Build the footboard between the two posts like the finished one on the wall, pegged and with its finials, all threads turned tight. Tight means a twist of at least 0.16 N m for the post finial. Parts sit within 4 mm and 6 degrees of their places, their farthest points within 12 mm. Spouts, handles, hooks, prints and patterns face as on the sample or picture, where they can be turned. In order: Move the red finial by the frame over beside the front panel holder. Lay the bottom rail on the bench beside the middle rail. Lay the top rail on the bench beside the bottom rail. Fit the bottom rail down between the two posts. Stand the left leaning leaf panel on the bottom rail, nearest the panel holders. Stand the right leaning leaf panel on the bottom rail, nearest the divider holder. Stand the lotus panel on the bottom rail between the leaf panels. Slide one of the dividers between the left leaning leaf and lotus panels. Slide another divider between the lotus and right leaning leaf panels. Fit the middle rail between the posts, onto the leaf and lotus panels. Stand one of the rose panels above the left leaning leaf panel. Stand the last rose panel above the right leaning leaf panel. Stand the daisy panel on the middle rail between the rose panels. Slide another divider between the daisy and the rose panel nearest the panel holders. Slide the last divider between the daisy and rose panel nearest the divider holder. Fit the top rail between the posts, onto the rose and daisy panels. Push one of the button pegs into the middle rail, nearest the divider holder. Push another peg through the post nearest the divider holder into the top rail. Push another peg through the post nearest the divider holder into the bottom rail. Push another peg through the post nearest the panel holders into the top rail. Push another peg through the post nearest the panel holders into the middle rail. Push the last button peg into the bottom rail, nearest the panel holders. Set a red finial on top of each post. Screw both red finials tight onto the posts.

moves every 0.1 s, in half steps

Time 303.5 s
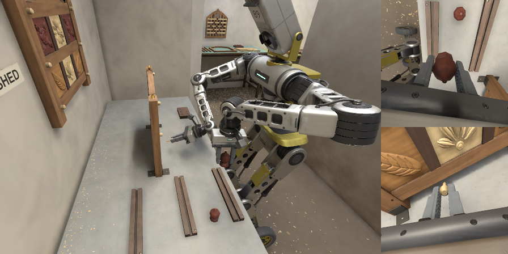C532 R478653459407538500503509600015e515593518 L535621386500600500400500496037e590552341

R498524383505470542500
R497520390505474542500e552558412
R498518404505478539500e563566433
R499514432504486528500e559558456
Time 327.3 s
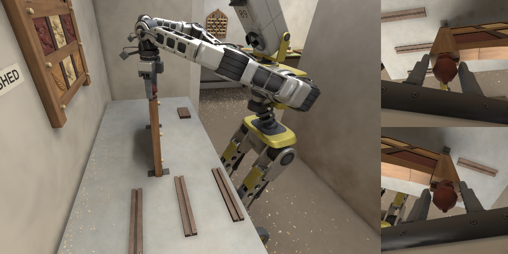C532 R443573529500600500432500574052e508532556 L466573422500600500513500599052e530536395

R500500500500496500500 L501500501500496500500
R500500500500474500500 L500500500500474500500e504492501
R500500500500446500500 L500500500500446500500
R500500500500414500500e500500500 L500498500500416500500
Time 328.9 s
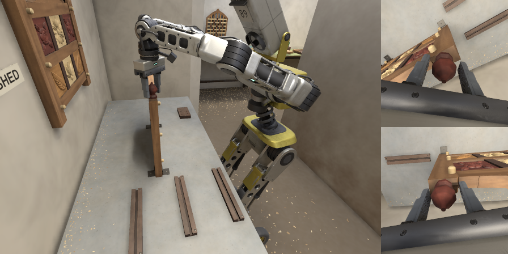C532 R443573529500600500546500411052e506537557 L466573423500600500459500409052e532531397

R500500500500382500500 L500502500500382500500
R500500500500382500500 L501500501500382500500
R500500500500382500500e499504499 L500500500500382500500e505492507
R500500500500382500500 L499500499500382500500
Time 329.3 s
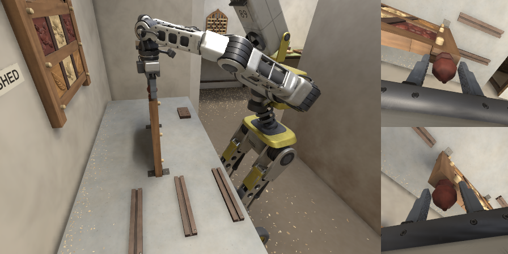C532 R443573529500600500598500479052e506538557 L466573423500600499543499410052e533529398

R500498500500382500500 L500498500500382500500
R500500500500382500500e499502501 L500500500500384500500e506492505
R500502500500382500500 L500500500500384500500
R500500500500380500500 L501500501500382500500
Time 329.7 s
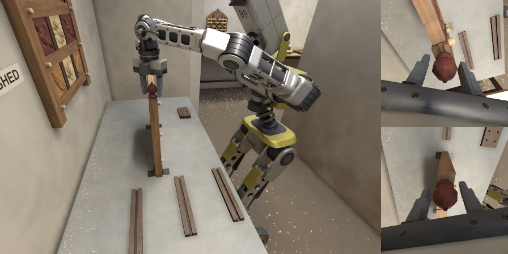C532 R443573529500600500579500561052e506539557 L466573422501600499597499474052e534528400

R500500500500380500500e497506500 L500500500501382501500
R500500500500382500500 L500500500500384500500
R500500500500386500500e501500501 L500500500500386500500e500502497
R500500500500404500500 L499500501500404500500
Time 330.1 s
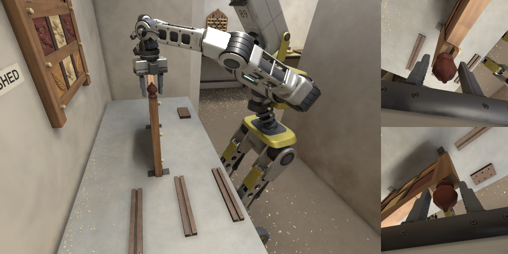C532 R443573529500600500507500600052e505540557 L466573423500600500584500555052e534527400

R500500500499428501460 L499500499500428500460
R500500500500460500460 L500500500500460500460
R500500497500484500462 L501500501499486501460
L499500499
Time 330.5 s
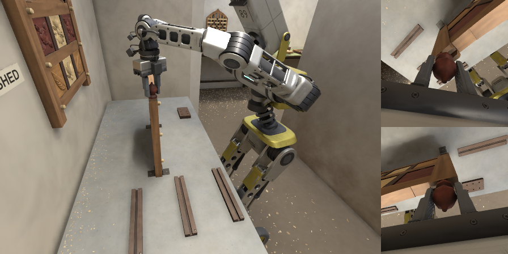C532 R443573529500600500481500598038e505540558 L466573423500600500567500574037e534527400

R500500497500506500500 L499500499500506500500
R500500497500528500500 L499500499500528500500
R500500497500554500500 L499500499499554501500
R500500497500586500500e503494500 L499500499500584500500
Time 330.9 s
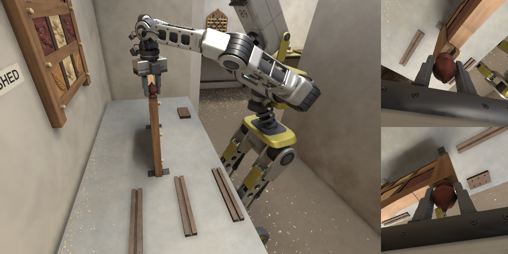C532 R443573529500600500508500600038e505541558 L466573423500600500585500553037e534528399

R500500497500610500500 L499500499500608500500
R500500497500618500500 L499500499499618501500e500504494
R500500497500620500500e504490498 L499500499500618500500
R500500497500620500500 L499500499500618500500
